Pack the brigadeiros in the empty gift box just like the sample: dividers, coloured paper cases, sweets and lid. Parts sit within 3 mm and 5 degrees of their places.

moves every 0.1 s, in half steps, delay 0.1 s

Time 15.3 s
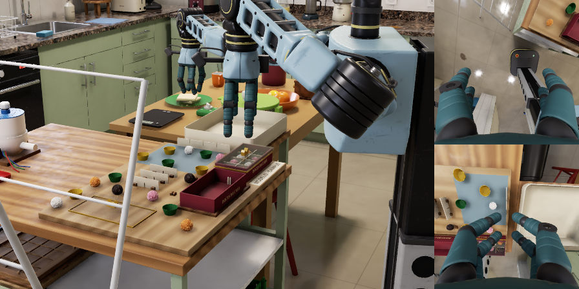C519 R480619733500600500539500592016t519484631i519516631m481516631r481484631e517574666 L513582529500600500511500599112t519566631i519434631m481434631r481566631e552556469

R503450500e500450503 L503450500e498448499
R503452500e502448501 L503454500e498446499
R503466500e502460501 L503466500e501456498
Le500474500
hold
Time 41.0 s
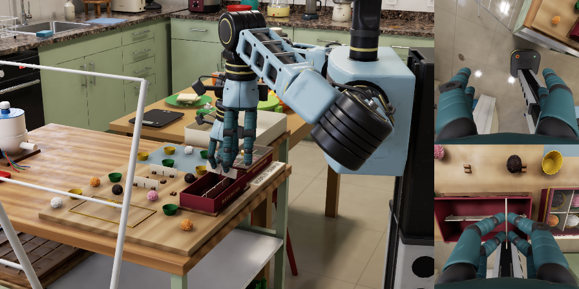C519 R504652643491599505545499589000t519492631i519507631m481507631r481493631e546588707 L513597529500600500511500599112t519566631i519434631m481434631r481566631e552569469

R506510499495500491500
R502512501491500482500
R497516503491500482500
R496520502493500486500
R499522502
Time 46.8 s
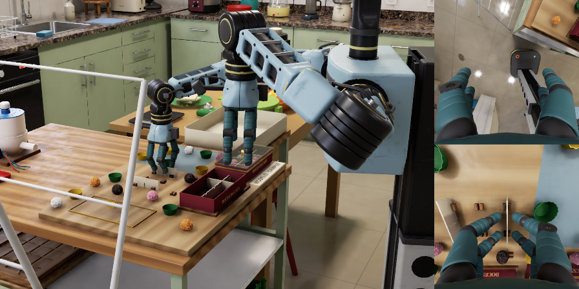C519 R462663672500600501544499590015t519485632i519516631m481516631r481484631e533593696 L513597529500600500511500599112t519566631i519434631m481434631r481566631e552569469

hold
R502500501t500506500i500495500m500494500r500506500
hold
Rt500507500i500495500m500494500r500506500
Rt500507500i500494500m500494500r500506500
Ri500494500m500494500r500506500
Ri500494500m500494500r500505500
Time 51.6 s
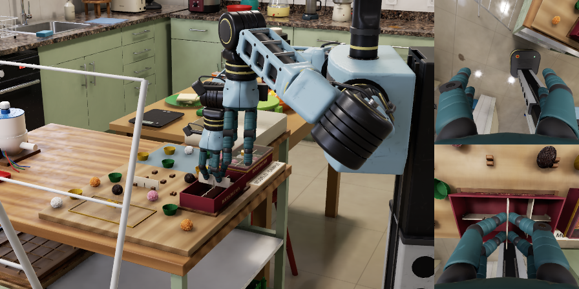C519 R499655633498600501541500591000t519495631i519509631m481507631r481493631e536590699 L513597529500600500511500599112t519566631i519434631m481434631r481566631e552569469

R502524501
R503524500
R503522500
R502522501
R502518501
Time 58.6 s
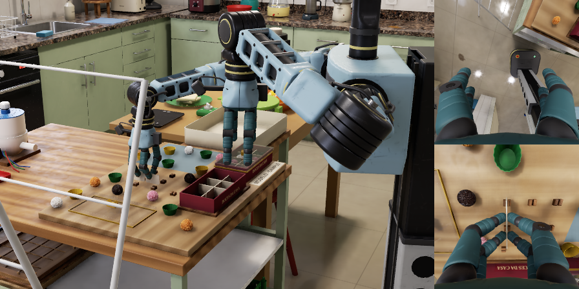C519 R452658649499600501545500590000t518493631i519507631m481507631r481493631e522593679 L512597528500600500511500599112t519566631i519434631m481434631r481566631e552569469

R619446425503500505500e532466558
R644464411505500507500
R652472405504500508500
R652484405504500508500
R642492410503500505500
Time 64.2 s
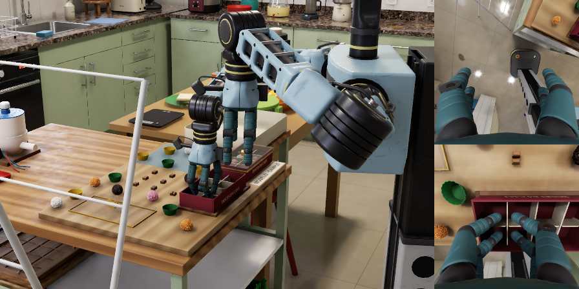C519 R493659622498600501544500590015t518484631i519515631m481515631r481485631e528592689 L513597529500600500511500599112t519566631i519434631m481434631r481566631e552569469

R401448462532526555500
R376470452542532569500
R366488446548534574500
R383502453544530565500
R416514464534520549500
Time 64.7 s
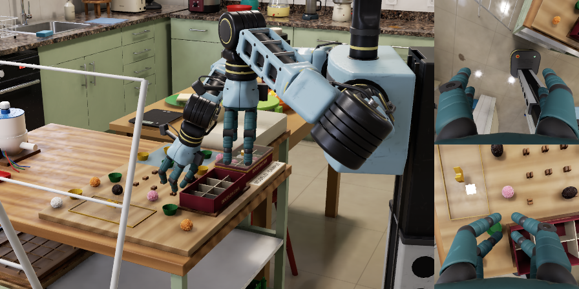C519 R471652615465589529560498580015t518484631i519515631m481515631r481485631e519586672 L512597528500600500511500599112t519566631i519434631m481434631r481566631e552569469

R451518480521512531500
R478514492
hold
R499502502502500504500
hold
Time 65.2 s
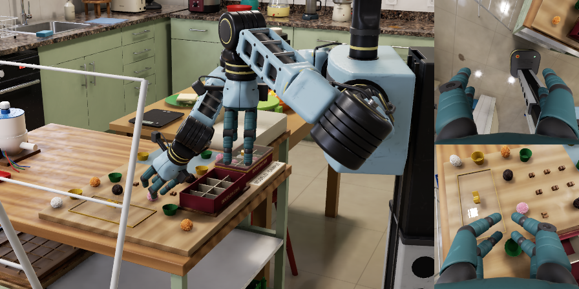C519 R462654611453578542566499575015t518484631i519515631m481515631r481485631e516588656 L513597529500600500511500599112t519566631i519434631m481434631r481566631e552569469

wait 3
R503500503
hold
hold
R509506495t500501500i500497499m500497499r500503499
R516512487t500504498i500492497m500492497r500508497
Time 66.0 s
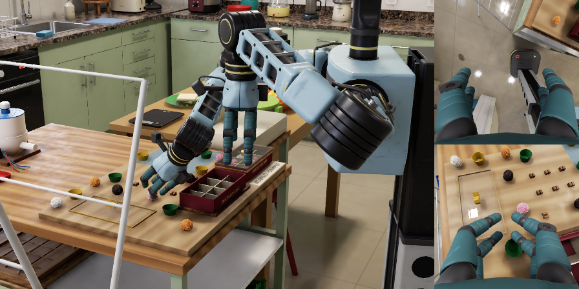C519 R462654611453577542566499575015t518484631i519515631m481515631r481485631e516588656 L513597528500600500511500599112t519566631i519434631m481434631r481566631e552569469

R526526478t500501500i500497499m500497499r500502499
R530538473t500503499i500494498m500494498r500505498
R525542479t500504499i500494498m500494498r500506498
R516540487t500499501i500501501m500501501r500499501
R508528496i500505502m500505502r500495502
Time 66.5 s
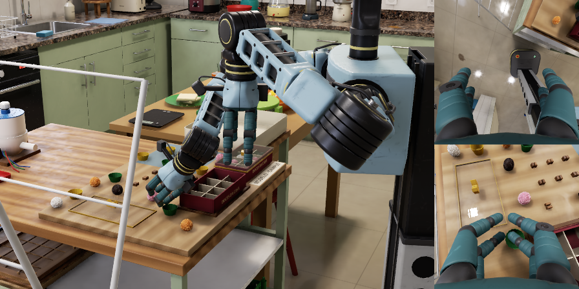C519 R466659607453577542566499575004t518488630i519509629m481509629r481491629e516591652 L513597528500600500511500599112t519566631i519434631m481434631r481566631e552569469

Rt500497502
hold
Rr500498501
hold
Rm500501500
Rt500506499i500496500m500496500r500504500
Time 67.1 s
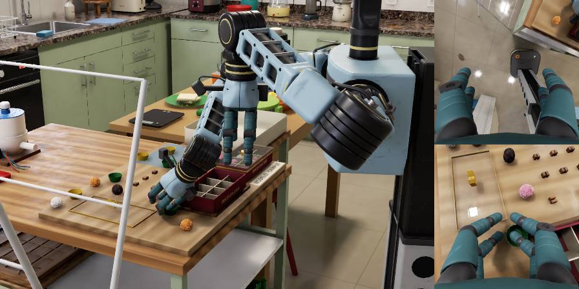C519 R467663607453577542566499575011t518486631i519513631m481513631r481486631e516593651 L513597528500600500511500599112t519566631i519434631m481434631r481566631e552569469

Rt500506500r500505500
Ri500496500m500495500r500505500
Rt500505500i500496500m500495500r500505500
Rt500505500i500496500m500495500r500505500
Ri500496500m500495500r500505500
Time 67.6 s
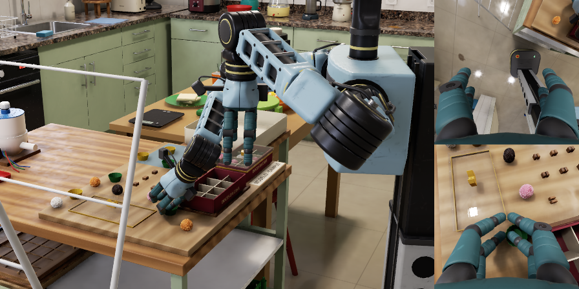C519 R467663607453577542566499575000t518493631i519509631m481508631r481491631e516593651 L513597528500600500511500599112t519566631i519434631m481434631r481566631e552569469

Rt500501499i500499499m500498499r500502499
Rt500501498i500497498m500497498r500503498
hold
Rt500502499
R502496501
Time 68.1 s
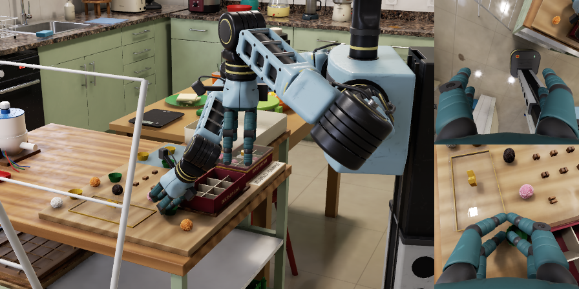C519 R467663607453577542566499575000t518494630i519507630m481508631r481492631e516593651 L513597528500600500511500599112t519566631i519434631m481434631r481566631e552569469

R502482501
R503460503499498502500
R512422510497484503500r500503499
R525390523493466505500
R547382547487434510500
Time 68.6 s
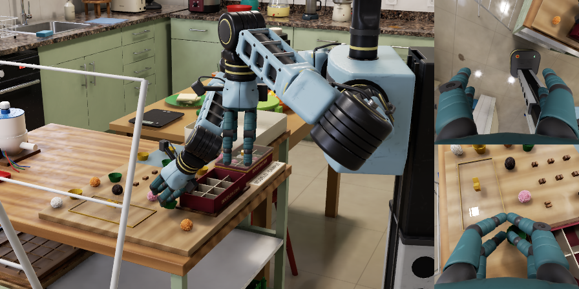C519 R467656607451577540563500578000t518494631i519507630m481507631r481492631e516590654 L512597528500600500511500599112t519566631i519434631m481434631r481566631e552569469

R568394569480404512500
R583422585474382512500
R592450587470372509500
R593490579469372503500e706504715
R585522570470382501500e699514657
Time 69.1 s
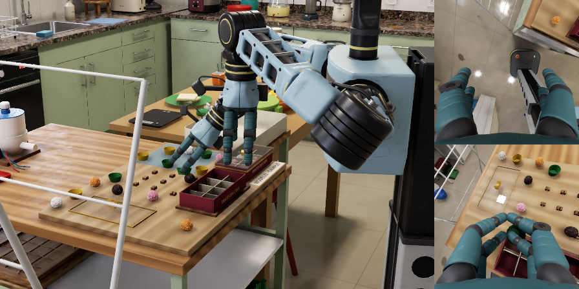C519 R479640620436576488500516599000t518494631i519508630m481507631r481492631e530578693 L513597529500600500511500599112t519566631i519434631m481434631r481566631e552569469

R561540548475412502500
R535544529482446503500
R515536513
hold
hold
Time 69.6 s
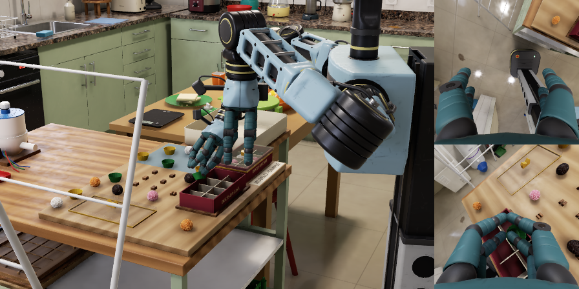C519 R489647627451572450455527585000t518494631i519508630m481508631r481492631e557581713 L513597529500600500511500599112t519566631i519434631m481434631r481566631e552569469

hold
hold
R502500501
hold
hold
hold
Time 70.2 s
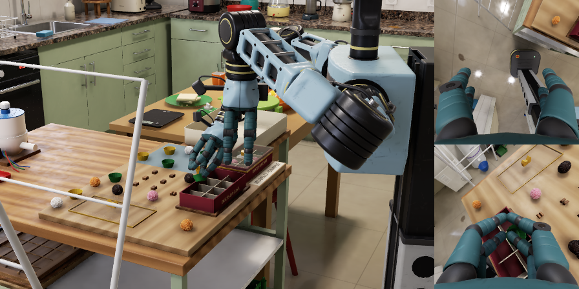C519 R489648627452572450454528584000t518494631i519508630m481508631r481492631e557581713 L513597529500600500511500599112t519566631i519434631m481434631r481566631e552569469

hold
R505506497
R507514495
R508528494
R504540495
R504544498
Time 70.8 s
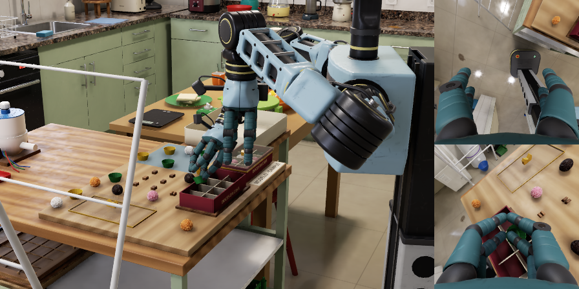C519 R490650627452572450454528584000t518494631i519508630m481508631r481492631e556582713 L513597529500600500511500599112t519566631i519434631m481434631r481566631e552569469

R502542501
R501532506
R498524509
hold
hold
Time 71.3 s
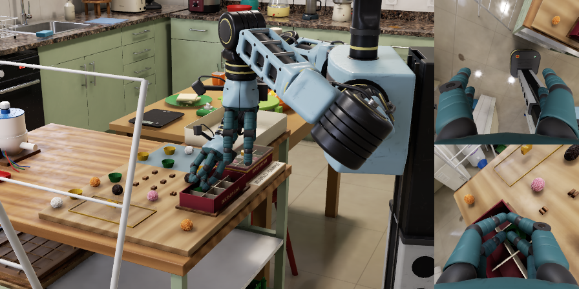C519 R490657627452572450454528584000t518494631i519508630m481507631r481492631e555586713 L513597529500600500511500599112t519566631i519434631m481434631r481566631e552569469

hold
hold
hold
hold
hold
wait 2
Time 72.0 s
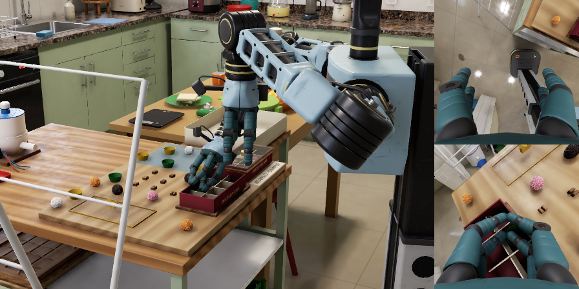C519 R489658627452572450454528584000t518494631i519508630m481507631r481492631e555586713 L513597529500600500511500599112t519566631i519434631m481434631r481566631e552569469

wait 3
Rt500501500i500498500r500502499
Rt500498500i500501500m500500499r500500499
Rt500496500i500503500m500503500r500497500
Rt500495500i500503500m500503500
Rm500503500r500497500
Rr500498500
hold
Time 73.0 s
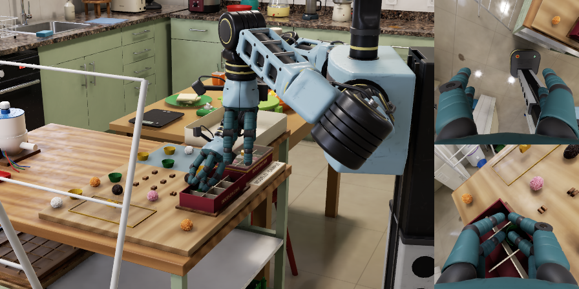C519 R489658627452572450454528584004t518489631i519510631m481510631r481490631e555586713 L513597529500600500511500599112t519566631i519434631m481434631r481566631e552569469

hold
R503490500
R503472500
R498452522503492503500
R491436558509478505500e552466519
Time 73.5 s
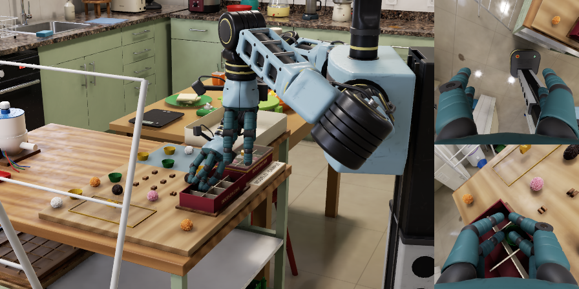C519 R489657627452572450454528584006t518489631i519511631m481511631r481489631e555586713 L513597529500600500511500599112t519566631i519434631m481434631r481566631e552569469

R486440595516460508500e570480525
R481460627521446512500e578504525
R480482647523436516500
R478504658522430521500 L502500501
R478518658521430522500
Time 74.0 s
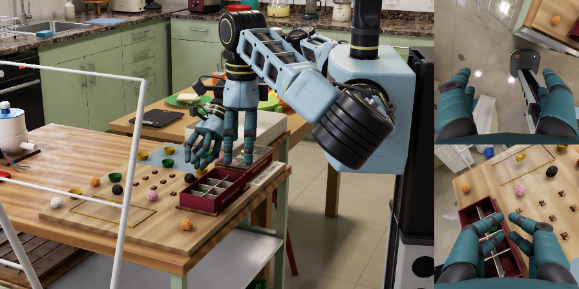C519 R486648646460576448433515573006t518489631i519511631m481511631r481489631e567583717 L513597529500600500511500599112t519566631i519434631m481434631r481566631e552569469

R482530628516442518500
R488532589511460515500
R495526547
R498514522
R502506507502496501500
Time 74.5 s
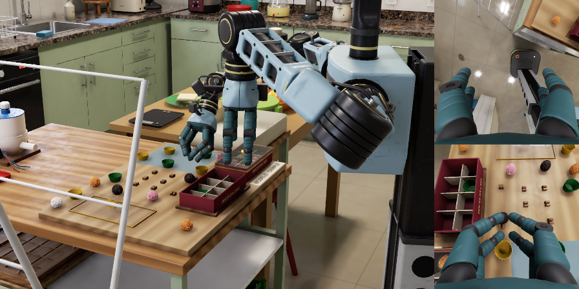C519 R483653669471577443411501546006t518489631i519511631m481511631r481489631e569586718 L512597529500600500511500599112t519566631i519434631m481434631r481566631e552569469

hold
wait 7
R501498498
hold
hold
hold
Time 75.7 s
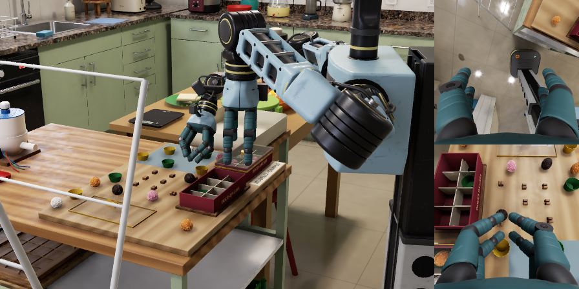C519 R483654669472577443410500544006t518489631i519511631m481511631r481489631e569586718 L513597529500600500511500599112t519566631i519434631m481434631r481566631e552569469

R504504508t500497500i500503500m500503500r500497500
R506512518
R509526530
R512538536
R510542529
R507540516
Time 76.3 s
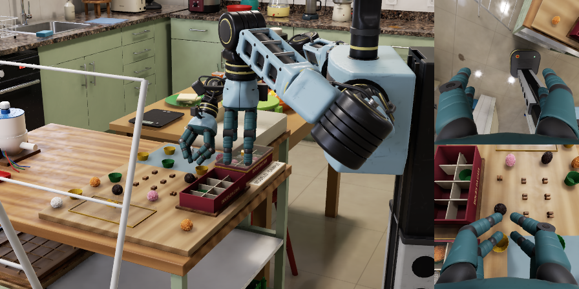C519 R484657673472577443410500544011t518486631i519513631m481514631r481486631e570587718 L513597529500600500511500599112t519566631i519434631m481434631r481566631e552569469

hold
R503514500
hold
hold
R502500501
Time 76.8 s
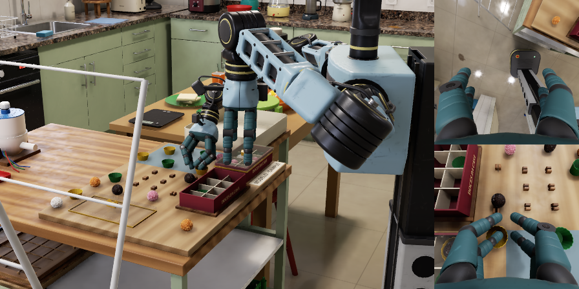C519 R485663675472577443410500544012t518486631i519514631m481514631r481486631e569588717 L513597529500600500511500599112t519566631i519434631m481434631r481566631e552569469

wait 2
Rt500505500i500496500m500496500r500504500
hold
Ri500496500r500504500
Rt500505500i500496500m500496500r500504500
Rt500505500i500496500m500496500r500504500
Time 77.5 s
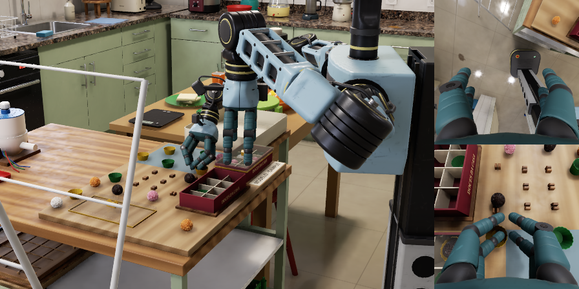C519 R485663675472577443410500544004t518490631i519510631m481511631r481489631e569588717 L513597529500600500511500599112t519566631i519434631m481434631r481566631e552569469

Rt500505500i500496500m500496500r500504500
Ri500496500m500496500r500504500
Rt500501499i500498499m500498499r500502499
Rt500502499i500497499m500497499r500503499
Ri500497498
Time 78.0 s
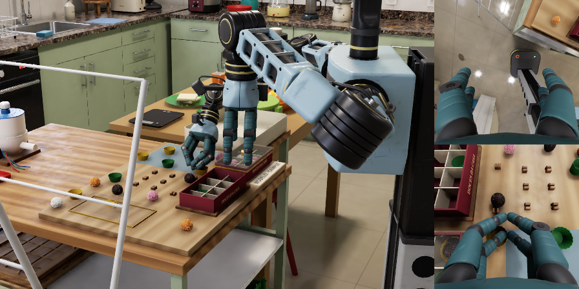C519 R485663675472577443410500544000t518494631i519508631m481508631r481492631e569588717 L513597529500600500511500599112t519566631i519434631m481434631r481566631e552569469

R503496500
R501484498
R504466495
R507438479502494504500
R514416457502486507500m500498499
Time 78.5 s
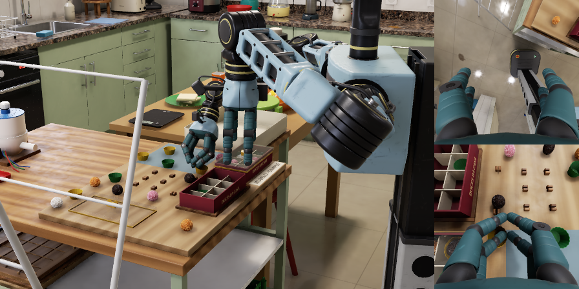C519 R485660675472577443410500544000t518494631i519508631m481508631r481492631e570588718 L512597529500600500511500599112t519566631i519434631m481434631r481566631e552569469

R525410420503474513500
R536418387504462517500
R542432361503454521500e490486500
R548448348502450523500e473484495 Le500498500
R549460341498448524500e456484490
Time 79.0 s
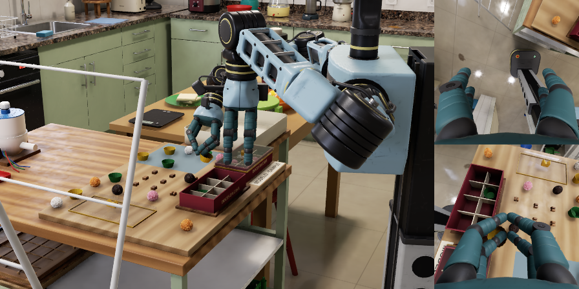C519 R490644657476577440404489525000t518494631i519508631m481508631r481492631e572585718 L513597529500600500511500599112t519566631i519434631m481434631r481566631e552569469

R550474339497446526500
R549498346495448525500
R545520361495452522500
R535538399496464515500
R523544438
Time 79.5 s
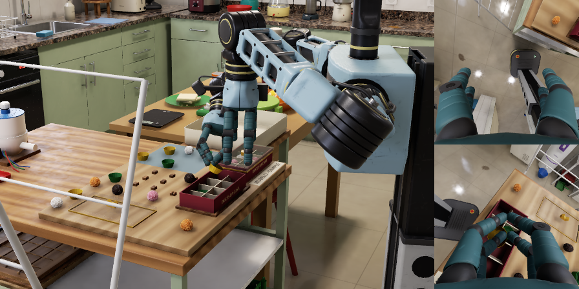C519 R499643627486573433404474492000t518494631i519508631m481508631r481492631e562583716 L513597529500600500511500599112t519566631i519434631m481434631r481566631e552569469

R511534471496490505500
hold
hold
hold
hold
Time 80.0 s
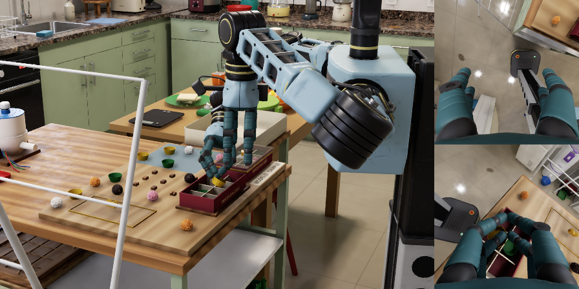C519 R501648621489571431405471486000t518494631i519508631m481508631r481492631e556585713 L513597529500600500511500599112t519566631i519434631m481434631r481566631e552569469

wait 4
R500506500
R497514500
R497530500
R499542502
R503544500e487508494
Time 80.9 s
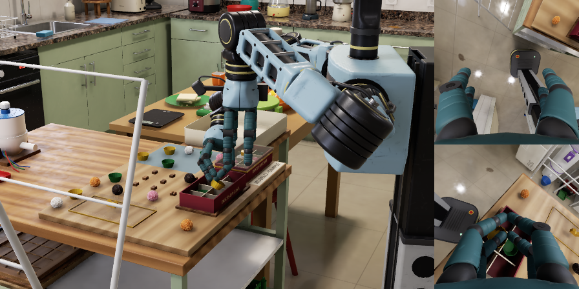C519 R500651621489571431405471486000t518494631i519508631m481508631r481492631e556586713 L513597529500600500511500599112t519566631i519434631m481434631r481566631e552569469

R504540501
R507532501
R512524502
hold
hold
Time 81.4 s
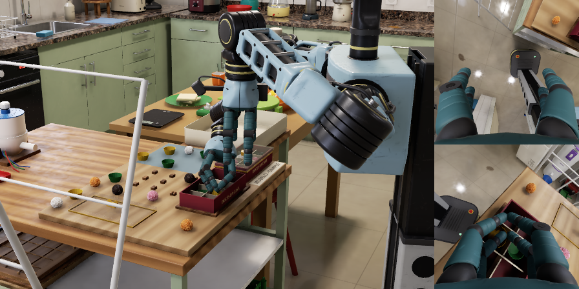C519 R501658621489571431405471486000t518494631i519508631m481508631r481492631e554588712 L513597529500600500511500599112t519566631i519434631m481434631r481566631e552569469

hold
hold
hold
hold
Rt500500499i500499499m500499499r500501499
Rt500497500i500501500m500502500r500498500
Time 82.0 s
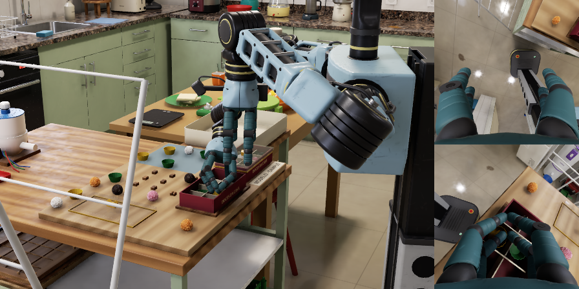C519 R501658622489571431405471486000t518494631i519508631m481508631r481492631e554588712 L513597529500600500511500599112t519566631i519434631m481434631r481566631e552569469

Rt500495500i500503500m500503500r500497500
Rm500503500r500497500
hold
hold
hold
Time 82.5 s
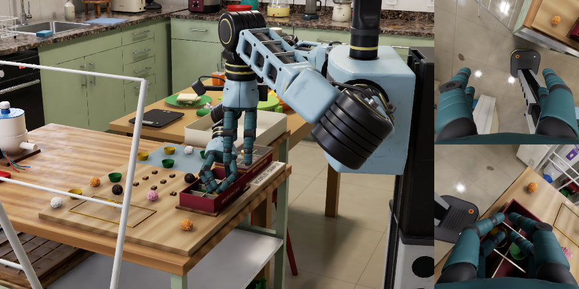C519 R501658622489571431405471486005t518489631i519510631m481511631r481489631e554588712 L513597529500600500511500599112t519566631i519434631m481434631r481566631e552569469

R502496501
R502484501
R499468504500502500500
R486446523501516496500
R469434547502536494500
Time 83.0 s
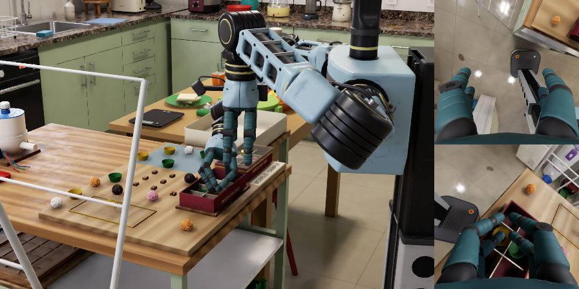C519 R501655622488571431405471486005t518489631i519511631m481511631r481489631e555588713 L512597529500600500511500599112t519566631i519434631m481434631r481566631e552569469

R445442582502562488500
R427462611501584486500
R410482631498598483500
R404496638496606483500
R401502641493610484500e520490504
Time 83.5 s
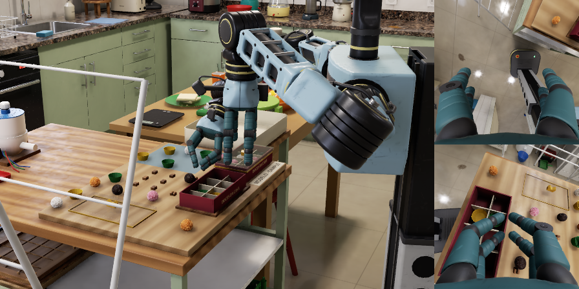C519 R488647640465574443407480531005t518489631i519511631m481511631r481489631e564584716 L513597529500600500511500599112t519566631i519434631m481434631r481566631e552569469

R400506643492610485500
R400506643489610485500
R401508641487610487500
R402514637488606490500
R408522627488598493500
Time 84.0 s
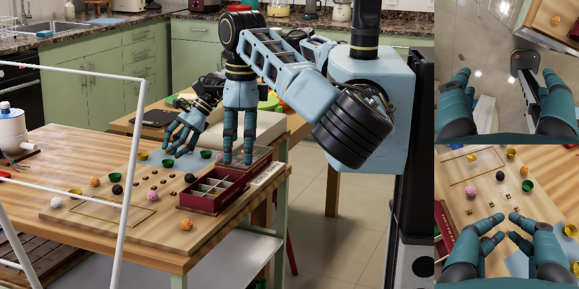C519 R467649669442577473451493587005t518489631i519511631m481511631r481489631e565583717 L513597529500600500511500599112t519566631i519434631m481434631r481566631e552569469

R428528599490578497500
R452530567493554499500
R475522536497530500500
R492514516
hold
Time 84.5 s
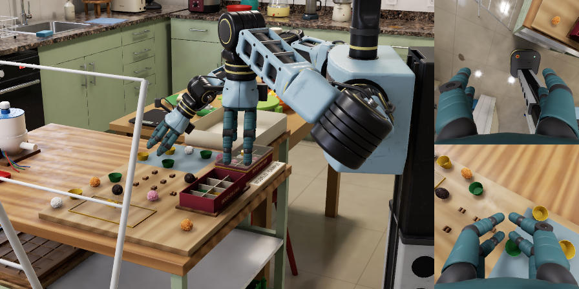C519 R455654685437578495492500600005t518489631i519511631m481511631r481489631e558584714 L512597529500600500511500599112t519566631i519434631m481434631r481566631e552569469

hold
hold
hold
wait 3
R511504499t500497500i500503500m500503500r500497500
R523512498
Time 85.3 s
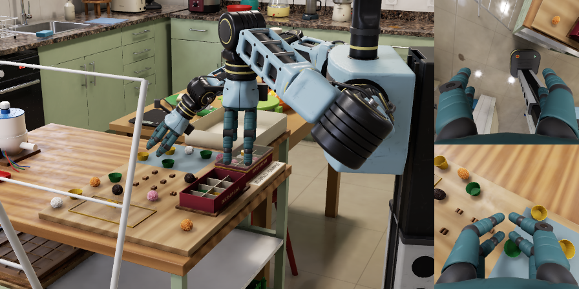C519 R455654686437578496493500600005t518489631i519511631m481511631r481489631e557584714 L513597529500600500511500599112t519566631i519434631m481434631r481566631e552569469

R535526495
R542538493
R535542495e507508504
R522540495
R511526499
